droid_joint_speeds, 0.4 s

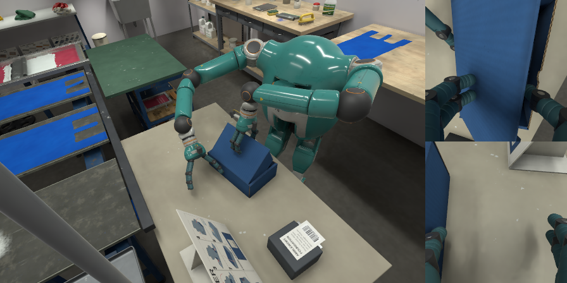R joints 70 56 -61 83 105 -44 43, 595 -111 54, 29 66 -69, 95 -30 10, 126, tips 0 -74 146, 12 74 146, -12 74 146. L joints 110 34 -81 100 93 -81 78, 432 -36 144, 15 -3 -99, -97 18 -15, 60, tips 0 43 145, 12 -34 146, -12 -34 146. Torso joints 471. Base. Camera 986 329 817, -52 -50 -69, -62 78 -9

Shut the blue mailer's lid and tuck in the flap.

[0.00, 0.00, 0.00, 0.00, 0.00, 0.00, 0.00, 0.00, 0.000, 0.000, 0.000, 0.000, 0.000, 0.000, 0.000, 0.000, 0.000, -0.03, 0.03, -0.08, 0.28, -0.28, 0.10, 0.29, 0.66, 0.000, -0.008, 0.000, 0.000, 0.009, 0.000, 0.000, 0.009, -0.003, 0.000, 0.000, 0.000, 0.000]
